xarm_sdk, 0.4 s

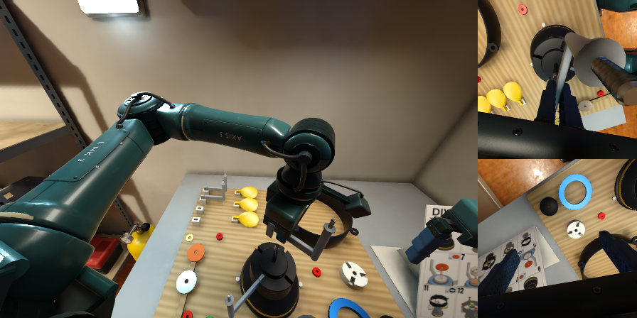R 352 -261 293, 0 0 -100, 0 100 0, 110. L 328 14 270, 0 1 -100, -94 35 0, 7. Base. Camera 113 32 579, 79 30 -54, 35 -94 0
right.set_servo_cartesian([351.8, -260.7, 293.2, -179.9, 0.0, 180.0])
right.set_gripper_position(850)
left.set_servo_cartesian([328.1, 13.6, 269.5, 179.9, 0.7, -110.6])
left.set_gripper_position(53)
base.move(0.0, 0.0, 0.0)

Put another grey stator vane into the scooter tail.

right.set_servo_cartesian([351.4, -260.6, 293.2, -180.0, 0.0, 180.0])
left.set_servo_cartesian([297.6, -44.0, 212.1, 180.1, 0.1, -117.9])
left.set_gripper_position(0)
base.move(0.0, -0.1, 0.0)
